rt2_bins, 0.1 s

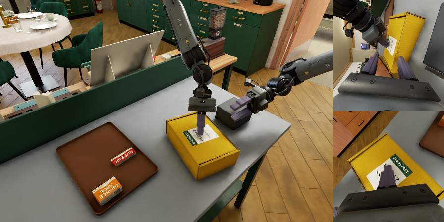R 361 117 98, 37 55 -75, 83 -56 0, 0. L 209 127 135, 95 -7 -31, -30 3 -95, 54. Base. Camera 735 526 628, -38 -68 -63, -87 49 0

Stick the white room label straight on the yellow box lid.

0 128 128 126 128 128 128 248 128 128 128 128 128 128 21 128 128 128
